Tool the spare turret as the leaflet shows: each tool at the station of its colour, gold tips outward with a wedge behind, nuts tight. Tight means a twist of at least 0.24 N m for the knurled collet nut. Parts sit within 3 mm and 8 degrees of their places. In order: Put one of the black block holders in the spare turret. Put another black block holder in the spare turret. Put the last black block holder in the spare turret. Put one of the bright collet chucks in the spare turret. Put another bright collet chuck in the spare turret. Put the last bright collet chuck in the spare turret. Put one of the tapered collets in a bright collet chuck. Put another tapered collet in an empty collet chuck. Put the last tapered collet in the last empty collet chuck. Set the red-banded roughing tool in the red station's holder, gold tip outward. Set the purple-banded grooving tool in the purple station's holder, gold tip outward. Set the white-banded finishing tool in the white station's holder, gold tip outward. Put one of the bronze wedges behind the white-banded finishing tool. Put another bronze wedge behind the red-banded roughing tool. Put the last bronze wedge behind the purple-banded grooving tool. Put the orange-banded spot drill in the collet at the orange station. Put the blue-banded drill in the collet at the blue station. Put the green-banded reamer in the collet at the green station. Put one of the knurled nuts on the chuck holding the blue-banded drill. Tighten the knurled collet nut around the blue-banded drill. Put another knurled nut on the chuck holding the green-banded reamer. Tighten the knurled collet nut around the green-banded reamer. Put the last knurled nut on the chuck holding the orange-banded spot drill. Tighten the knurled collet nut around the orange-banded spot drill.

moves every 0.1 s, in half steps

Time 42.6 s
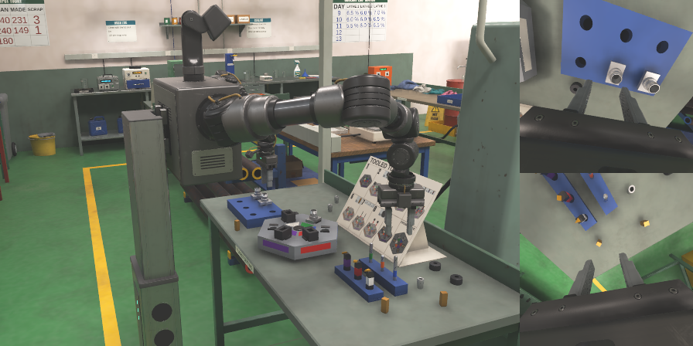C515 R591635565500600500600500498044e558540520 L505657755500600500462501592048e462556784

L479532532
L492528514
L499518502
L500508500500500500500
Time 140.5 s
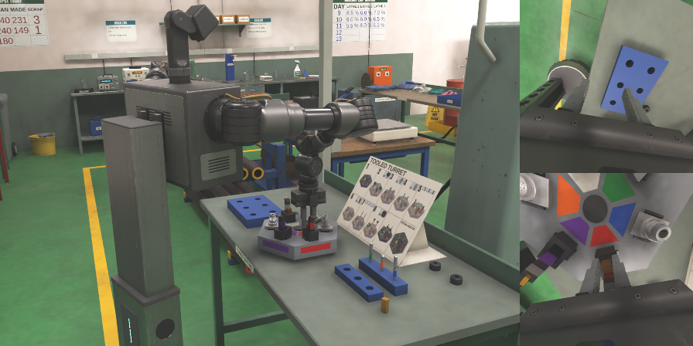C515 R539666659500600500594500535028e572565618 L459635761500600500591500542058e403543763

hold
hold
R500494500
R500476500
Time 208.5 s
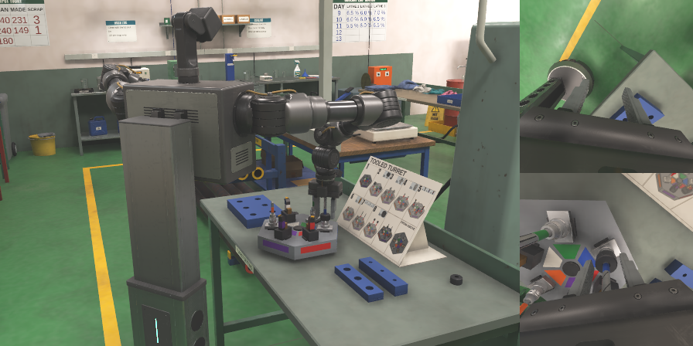C515 R556663673500600500594500466045e595563639 L412635769500600500571500571058e358544751

R500500500500374500500e498488506
R500500500500376500500
R500500500499376502500
R500500500499376502500
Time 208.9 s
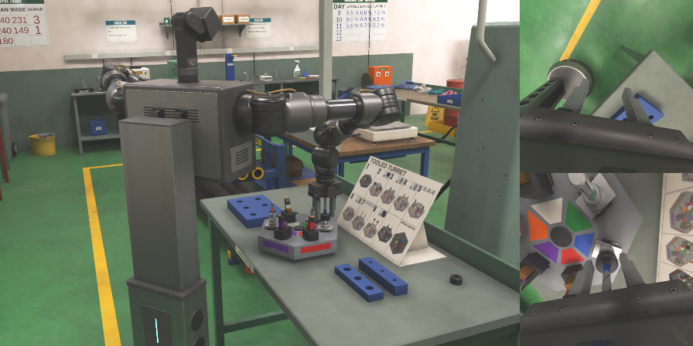C515 R556663673500600500588500547045e594561640 L412635769500600500571500571058e358544751

R500500500500374500500e499488506
R501500498500376500500
R501500498500376500500
R500500500500376500500
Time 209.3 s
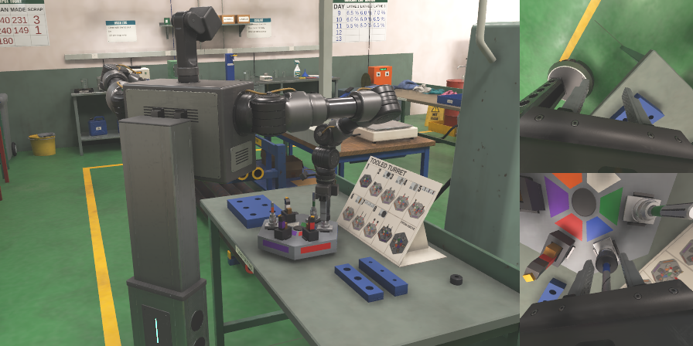C515 R556663673500600500524500597045e594559641 L412635769500600500571500571058e358544751

R500500500500376500500e498488506
R500500500500382500500
R500498500499420502500
hold
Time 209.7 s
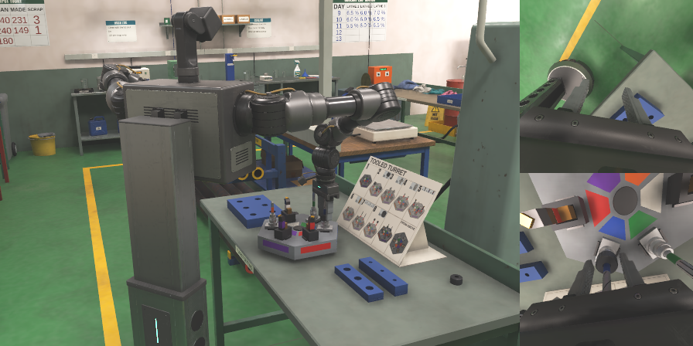C515 R556663673500600500462500593045e593558642 L412635769500600500571500571058e358544751

R500500500500494500500
R500500500
hold
R500500500500500500460
R500500500500500500460
R500500500500500500460
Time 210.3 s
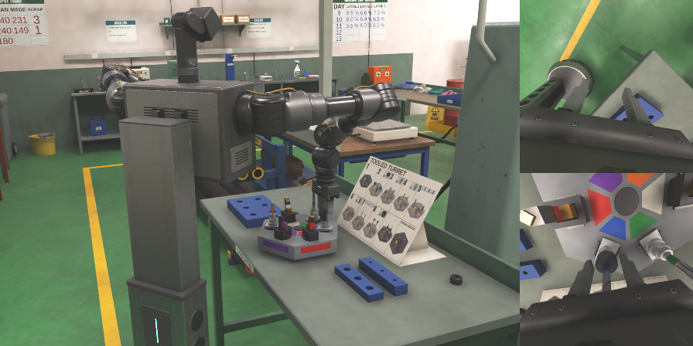C515 R556663673500600500459500591045e593558642 L412635769500600500571500571058e358544751

hold
R500500500500500500465
hold
R500500500500524500500
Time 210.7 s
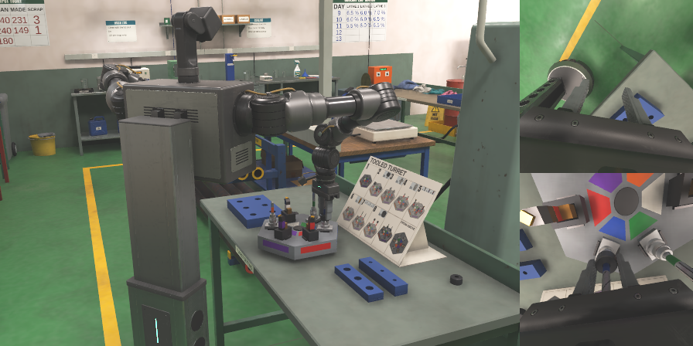C515 R556663673500600500460500592035e593558642 L412635769500600500571500571058e358544751

R500500500500570500500
R500500500500606500500e503506497
R501500498500622500500
R501500498500624500500
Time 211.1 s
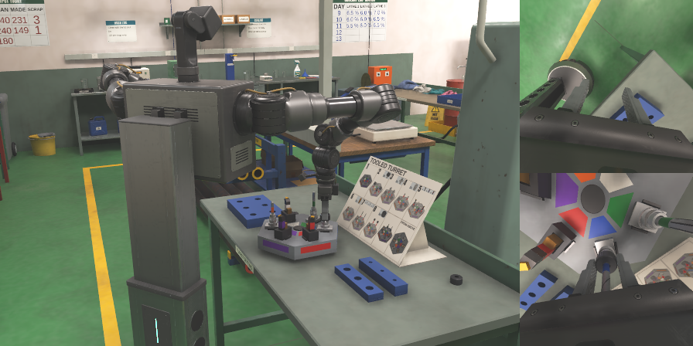C515 R556663673500600500528500596035e594559641 L412635769500600500571500571058e358544751

R501500498500624500500e502508494
R501500498500624500500
R501500498500624500500
R501500498500626500500
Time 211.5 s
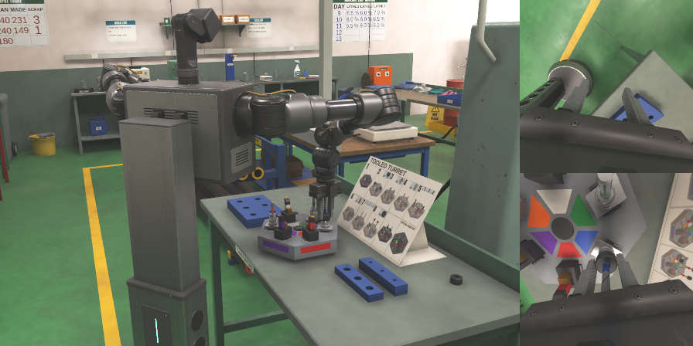C515 R556664673500600500590500544035e594561640 L412635769500600500571500571058e358545751

R501500498500626500500e499508497
R499500497500624500500
R498500499498624499500
R498500499498624499500
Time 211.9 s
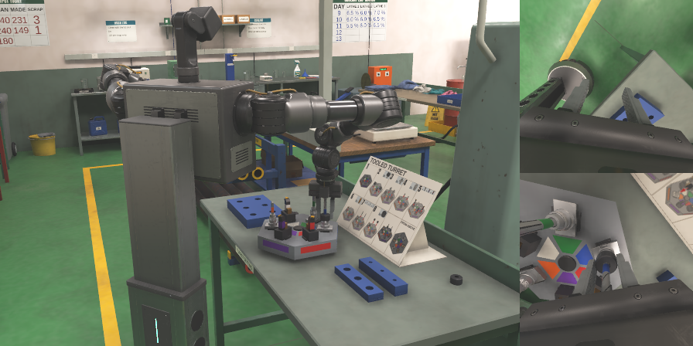C515 R556664673500600500593500464035e595563639 L412635769500600500571500571058e358544751

R499500497498626499500e500506500
R499500497500624500500
R499500497500624500500
R498500499498624499500
